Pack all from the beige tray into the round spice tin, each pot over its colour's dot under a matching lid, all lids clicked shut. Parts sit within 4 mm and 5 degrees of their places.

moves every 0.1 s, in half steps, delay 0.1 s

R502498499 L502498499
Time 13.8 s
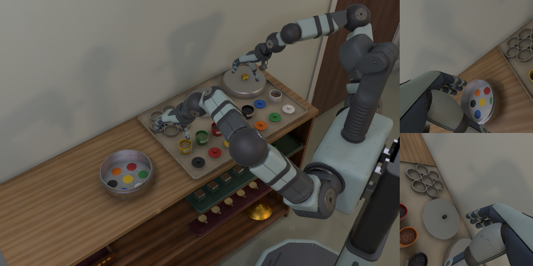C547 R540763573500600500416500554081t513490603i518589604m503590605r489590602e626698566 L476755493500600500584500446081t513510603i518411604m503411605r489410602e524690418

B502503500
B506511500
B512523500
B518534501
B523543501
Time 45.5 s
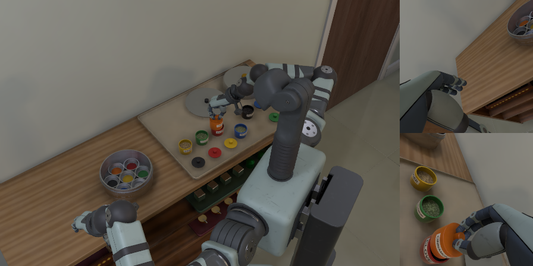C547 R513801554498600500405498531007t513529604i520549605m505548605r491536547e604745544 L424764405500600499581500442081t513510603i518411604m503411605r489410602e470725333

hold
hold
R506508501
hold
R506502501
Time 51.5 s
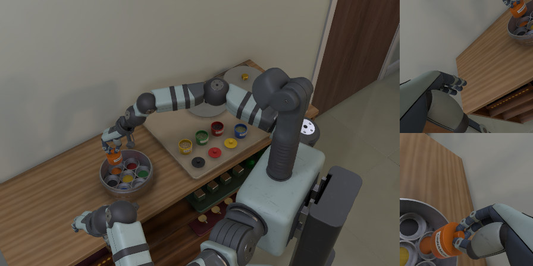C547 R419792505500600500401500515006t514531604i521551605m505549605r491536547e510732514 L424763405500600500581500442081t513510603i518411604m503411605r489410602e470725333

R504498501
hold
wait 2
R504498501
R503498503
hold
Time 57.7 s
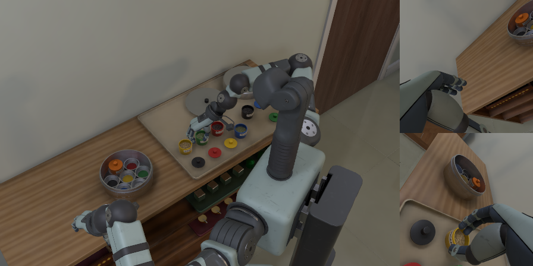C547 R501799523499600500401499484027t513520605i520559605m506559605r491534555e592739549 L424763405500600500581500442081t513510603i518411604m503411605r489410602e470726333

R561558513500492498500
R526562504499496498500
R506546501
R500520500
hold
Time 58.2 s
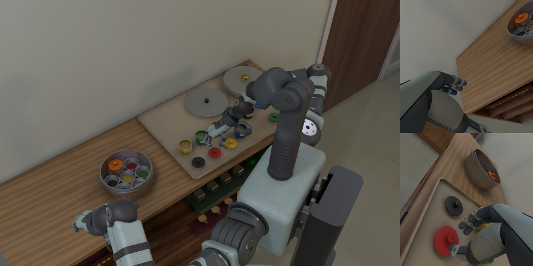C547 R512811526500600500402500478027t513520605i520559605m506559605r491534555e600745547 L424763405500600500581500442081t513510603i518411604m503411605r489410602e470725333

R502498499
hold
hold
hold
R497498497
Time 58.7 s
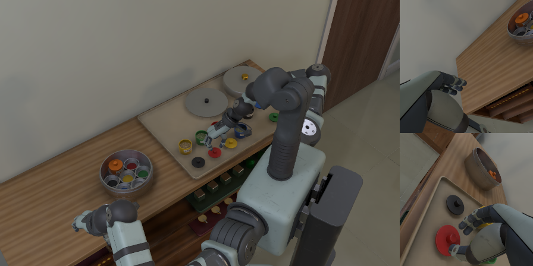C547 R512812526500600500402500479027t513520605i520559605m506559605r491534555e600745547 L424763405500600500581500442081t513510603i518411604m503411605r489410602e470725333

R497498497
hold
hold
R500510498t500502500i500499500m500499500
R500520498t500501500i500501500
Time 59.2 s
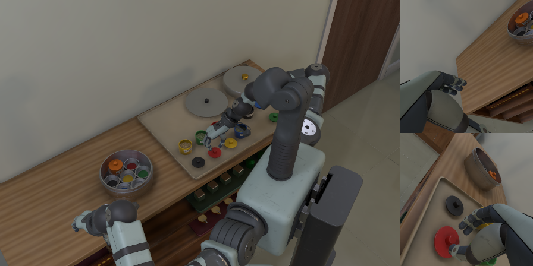C547 R511812525500600500402500479027t513520605i520559605m506559605r491534555e599744547 L424763405500600500581500442081t513510603i518411604m503411605r489410602e470725333

R502524500t500505499i500498500m500497499
R502522500t500501500i500499500m500499500
R502512499t500501500i501500500
R502504499t500504499i500499500m500498500
Rt499500500m500499500
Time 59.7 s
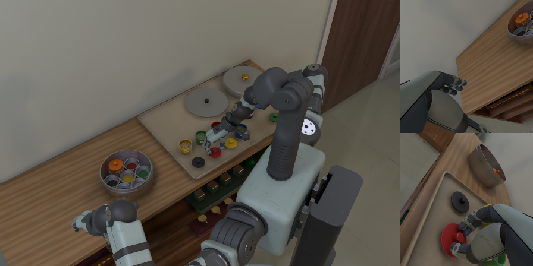C547 R511817525500600500402500479022t513523604i520558605m506557605r491534555e598745547 L424763405500600500581500442081t513510603i518411604m503411605r489410602e470725333

Rt500501500i500499500
Rt500505499i500497499m500498499r500500499
Rt500501500i500498500m500497500r500500501
Rt500503500i500496500m500496500
Rm500496501r500500501
Rt500502500i500496500m500496500
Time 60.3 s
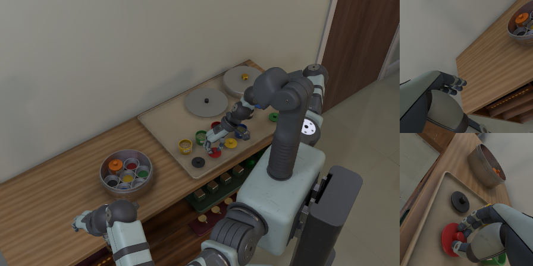C547 R511817525500600500402500479015t513526604i520554605m506553605r491534556e598745547 L424763405500600500581500442081t513510603i518411604m503411605r489410602e470725333

Rt500503500i500496500m500495500
Ri500496500m500495500
Rt500498500i500496500m500499500
Rt500501500i499500500m500499499
Rt501506498i499499499m499498498r500500498
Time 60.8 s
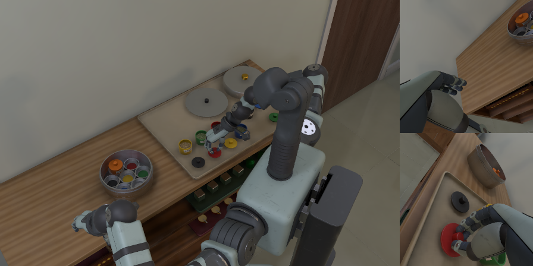C547 R511817525500600500402500479010t513526604i520550605m506549606r491534556e598745547 L424763405500600500581500442081t513510603i518411604m503411605r489410602e470725333

Rt501511497i499498499m499496498
R502496499t501508498m500497499r500500497
R500476498500502500500m500497499
R500454500502508500500i500496499r500500498
R503432505500514500500r500500498
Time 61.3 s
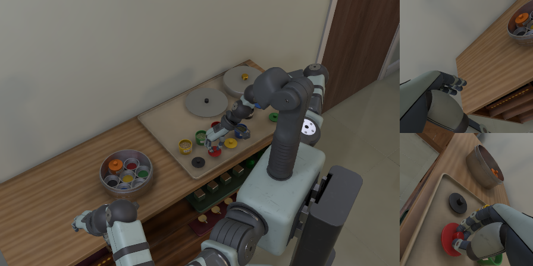C547 R511814525500600500402500480008t513529604i519551605m505549605r491534553e598745547 L424763405500600500581500442081t513510603i518411604m503411605r489410602e470725333

R505422514500520500500t500507498m500496499r500500498
R506438534500526500500
R510464554500530500500t500508498i499495499r500500498
R511484566500532500500m500496498r500500498
R510494568500534500500t500509497i499495498m499495497
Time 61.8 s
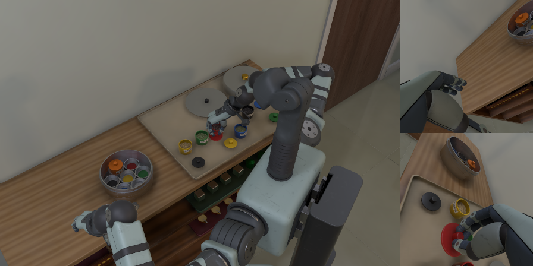C547 R512799534500600500400500502008t513529604i520550605m506548605r491534550e602743545 L424763405500600500581500442081t513510603i518411604m503411605r489410602e470725333

R510498568500534500500t500510497i499494498m499494498r500501498
R511500566500532500500
R511500558502528500500m500495498
R509498547502524499500r500501499
R506498528t500511497
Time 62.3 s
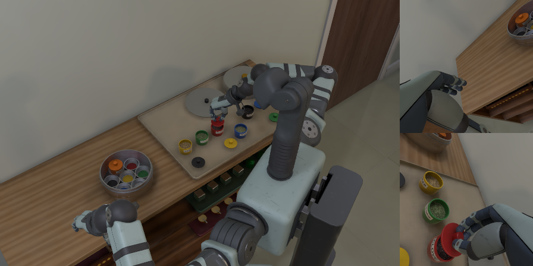C547 R515799552500600500405500531007t513529604i520550605m505547605r491535548e605744544 L424763405500600500581500442081t513510603i518411604m503411605r489410602e470725333

R502498509500504500500r500501499
hold
hold
hold
R500516500
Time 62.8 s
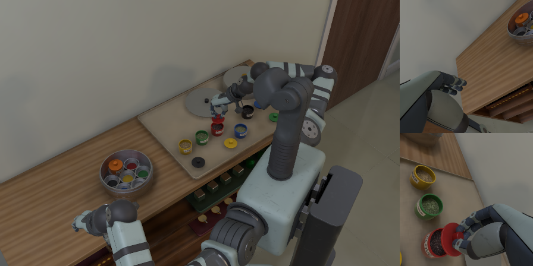C547 R515799554500600500406500534007t512529604i520550605m505548605r491536547e605744544 L424763405500600500581500442081t513510603i518411604m503411605r489410602e470725333

R498532500
R498538500
R500534500
R502528499
R502520499
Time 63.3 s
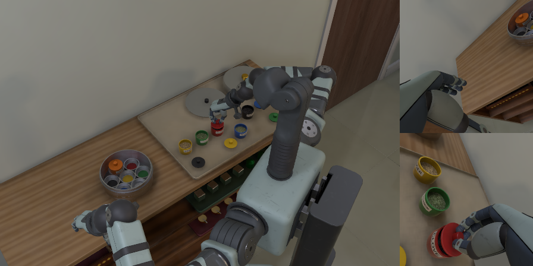C547 R514807554500600500406501534007t512529604i520550605m505548605r491536547e604745545 L424763405500600500581500442081t513510603i518411604m503411605r489410602e470725333

R502520499
R502520499
R503518497500500500500
R502516499
hold
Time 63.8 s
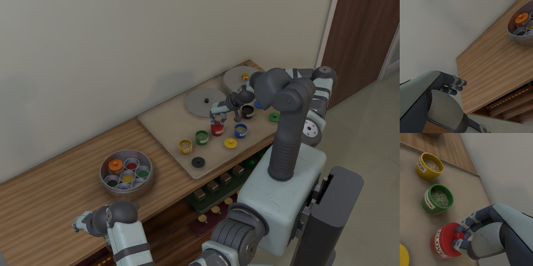C547 R514810554499600501406499535007t512529604i520549605m505547605r491536547e604746545 L424763405500600500581500442081t513510603i518411604m503411605r489410602e470725333

hold
R502502499
R502484499
R502460499
R501436496500498500500
R490418489502496500500
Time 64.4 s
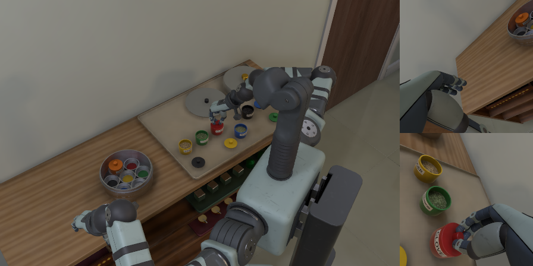C547 R514807554500600500406500534007t512529604i520550605m505547605r491536547e604745545 L424763406500600499581500442081t513510603i518411604m503411605r489410602e470725333

R472414481502494500500
R440440467500492500500
R416474455498490500500e412458524
R404492448498490500500t502510496m500494497e396468522
R404498446500490500500e394468513
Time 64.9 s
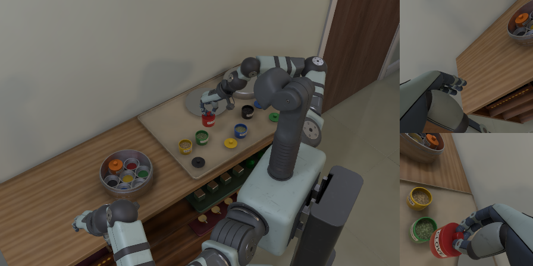C547 R503790548500600500404500528007t512529604i520550605m505547605r491536547e592737548 L424763405500600500581500442081t513510603i518411604m503411605r489410602e470725333

R406498446502490500500e394470505
R408498449502490500500
R408498449500490502500
R406498448500492502500
R406500448500494500500
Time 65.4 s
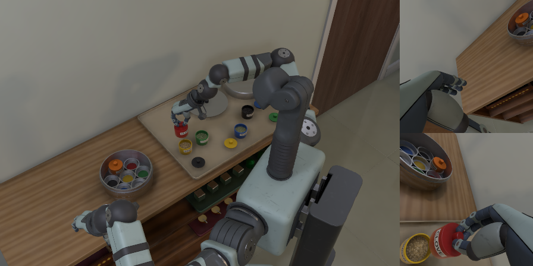C547 R476790534500600500402500519007t513529604i520550605m505547605r491536547e564729549 L424763405500600500581500442081t513510603i518411604m503411605r489410602e470725333

R406500446500494500500
R406498446500494502500
R408498449500496502500e406504454
R409498451e408508447
R411498452500498502500e412508439
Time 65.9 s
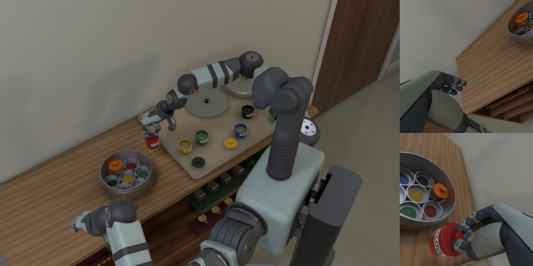C547 R450790520501600500401501514007t513529604i520550605m505547605r491536547e537726539 L424763405500600500581500442081t513510603i518411604m503411605r489410602e470725333

R424498457
R444498468502498500500
R473498485t500510497
R495498497500500502500
R504498501
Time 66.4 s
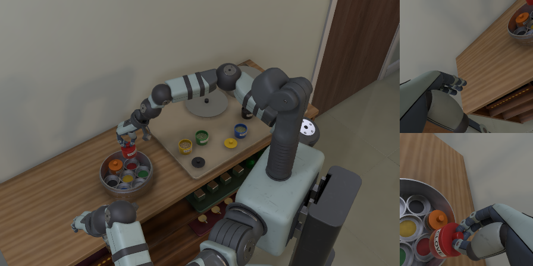C547 R432790510501600501401501513007t513529604i520550605m505547605r491536547e521727526 L424763405500600500581500442081t513510603i518411604m503411605r489410602e470725333

hold
hold
hold
hold
hold
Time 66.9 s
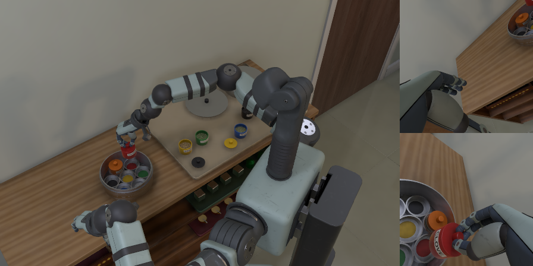C547 R432790510500600500401500513007t513529604i520550605m505547605r491536547e521727526 L424763405500600500581500442081t513510603i518411604m503411605r489410602e470726333

R506498501
hold
hold
hold
R502526500
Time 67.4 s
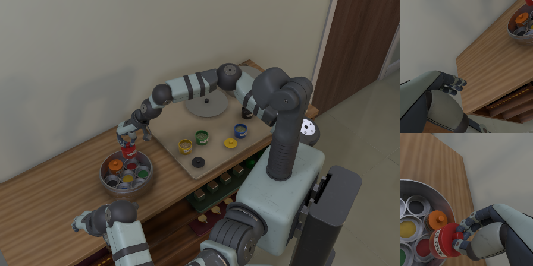C547 R432790511500600500401500513007t513529604i520550605m505547605r491536547e521727526 L424763405500600500581500442081t513510603i518411604m503411605r489410602e470725333

R502552500
R504564501
R504560501
R502544500
R502530500
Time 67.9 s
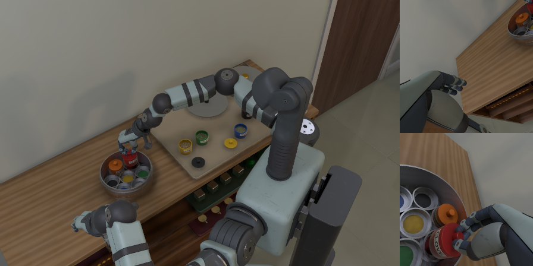C547 R432803511500600500401500513007t513529604i520550605m505547605r491536547e520734527 L424763405500600500581500442081t513510603i518411604m503411605r489410602e470725333

R504524501
R504520501e500522502
R504512501
R504504501
hold
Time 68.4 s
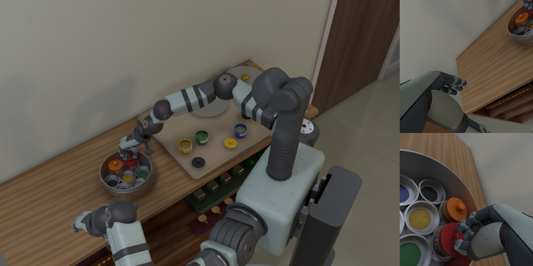C547 R432809511500600500401500513007t513529604i520550605m505547605r491536547e519738527 L424763405500600500581500442081t513510603i518411604m503411605r489410602e470726333

hold
hold
Rt500505499i499497499m500497499
Rt500501500i500501500m500500501
Rt500499500m500501500
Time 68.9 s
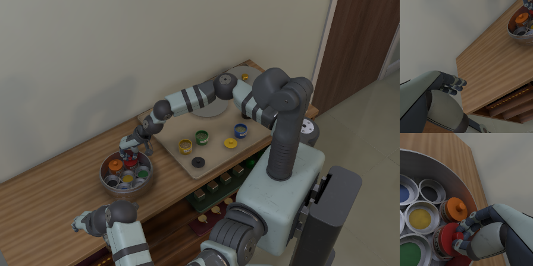C547 R432809511500600500401500513008t512528604i520549605m505547605r491536547e519738527 L424763405500600500581500442081t513510603i518411604m503411605r489410602e470726333

Ri500501500
Rt500499499i500501500m500502499
Ri500502500m500502500
R502498500t500496500i500504500m500505500
Rt500496500
Rt500497500
Rt500500501m500503500r500499504
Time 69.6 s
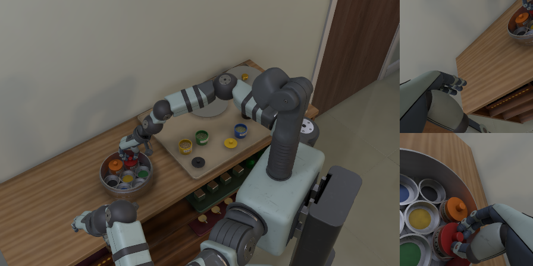C547 R432810511500600500401500513016t512524604i520554605m505552605r491536547e519738527 L424763405500600500581500442081t513510603i518411604m503411605r489410602e470725333

Rt500501500r500498505
Rr500498506
R504490501m500501501r500499505
R504478501
R506464499500498500500t500496500i500504500m500504500r500500502
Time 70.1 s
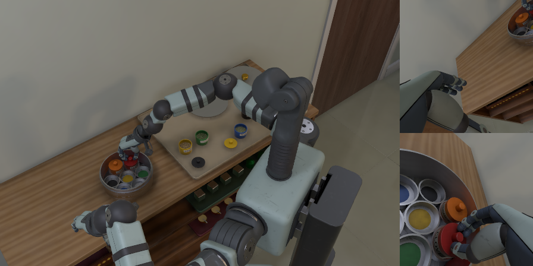C547 R432809511500600500401500513018t512524604i520555605m505555605r492534553e519738527 L424763405500600500581500442081t513510603i518411604m503411605r489410602e470726333

R512452501500496500500
R534452502500492500500m500503500r500500501
R569462504500488500500
R595478507500486500500
R605490507500484500500e579496556
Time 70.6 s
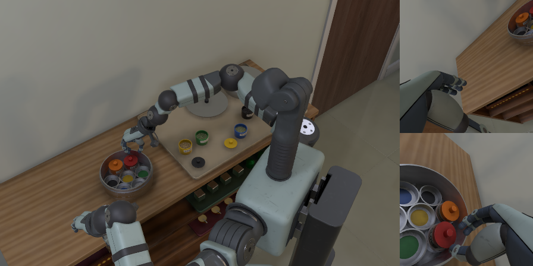C547 R439799511500600501400500507026t512520604i520559605m505558605r491534555e526731532 L424763405500600500581500442081t513510603i518411604m503411605r489410602e470726333

R606498505498484500500
R604500505498484500500
R602498504500484500500
R604500505500482498500
R604502505500480498500
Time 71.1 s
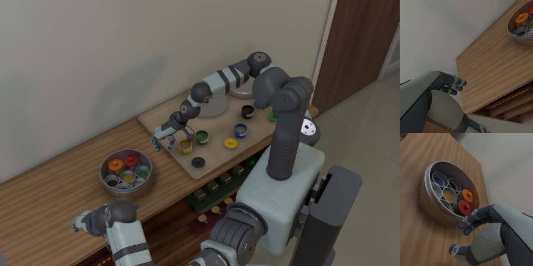C547 R467798512499600500400499492026t512520604i520559605m505559605r491534555e550730546 L424763405500600500581500442081t513510603i518411604m503411605r489410602e470726333

R606506505500478500500e602526523
R596522505498478500500
R579546505499480498500
R553558503500484498500
R524558502500490500500
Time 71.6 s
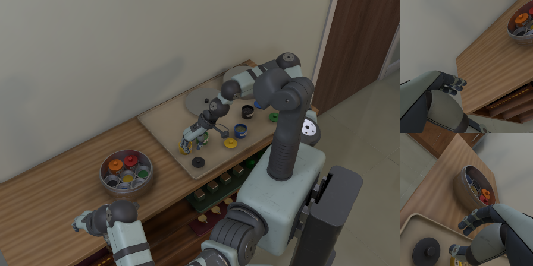C547 R492803513500600500404500474026t512520604i520559605m505559605r491534555e574737551 L424763405500600500581500442081t513510603i518411604m503411605r489410602e470726333

R506542499
R500522500500498500500
hold
R502498499
hold
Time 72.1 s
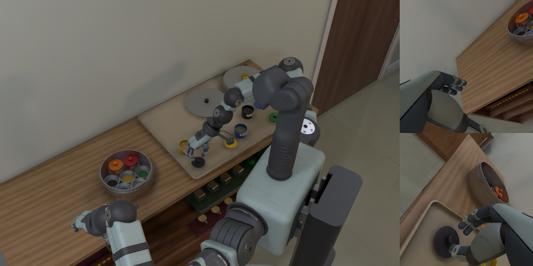C547 R495812514500600500405500469026t512520604i520559605m505559605r491534555e576741551 L424763405500600500581500442081t513510603i518411604m503411605r489410602e470725333

R502508500t500502500i500497500m500498500
R500526500t501504500i500498500
R500530500t500501500i500499500
R502518499t500503500i500497500m500496500
Rt500503500i500495500m500495500
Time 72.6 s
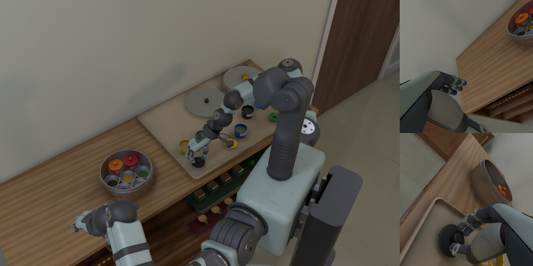C547 R495816514500600500405500469022t513523604i520557605m505557605r491534555e575743551 L424763405500600500581500442081t513510603i518411604m503411605r489410602e470725333

Rm500495500
Rt500503500i500495500m500495500
Rt500503500i500495500m500495500
Rt500503500i500495500m500494500
Rt500503501i500494500m500494500
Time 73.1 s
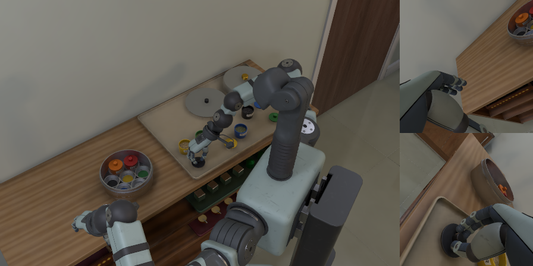C547 R495817513500600500405500469011t513526604i520550606m505549606r491534555e575743551 L424763405500600500581500442081t513510603i518411604m503411605r489410602e470725333

Rt500501500i500499500m500499499
Rt500505498i499498499m500498498r500500499
Rt501510496i498497498m499496497r500500497
Rt501512496i499495498m499495497
R502484500500502500500i499495498
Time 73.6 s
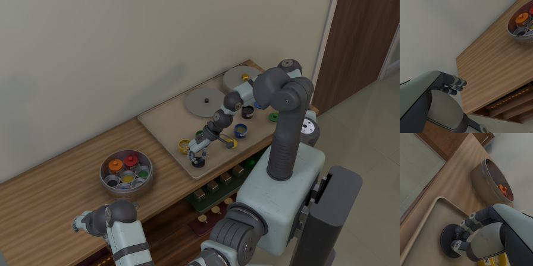C547 R495817513500600500405500469009t513527604i520548606m505548605r491534554e575743551 L424763405500600500581500442081t513510603i518411604m503411605r489410602e470725333

R502458500500508500500i499494498m500494498r500500498
R507432506500514500500r500500498
R517418516500518500500r500500498
R534428539500524500500
R555460563500530500500i499494498r500500498
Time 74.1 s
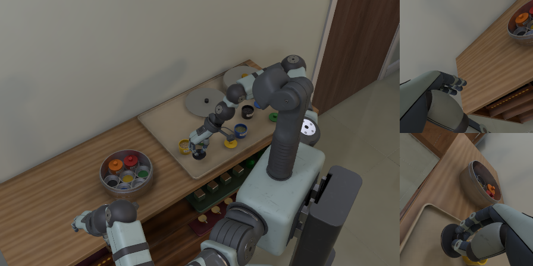C547 R496804515500600500403500478007t513528604i520548605m505547605r492534551e579738551 L424763405500600500581500442081t513510603i518411604m503411605r489410602e470725333

R567484580500534500500
R570496585500536500500
R568500583500536498500r500501498
R565500578500536498500
R560498574500538500500
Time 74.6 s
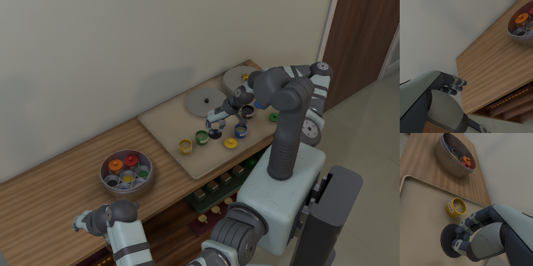C547 R513799535500600500400500509007t513528604i520548605m505547605r492534549e603743545 L424763405500600500581500442081t513510603i518411604m503411605r489410602e470725333

R559498572502538500500
R559500570502536499500t500510497r500501499
R559500570500536498500e537516476
R557498570500538500500e532510477
R558498568500538500500
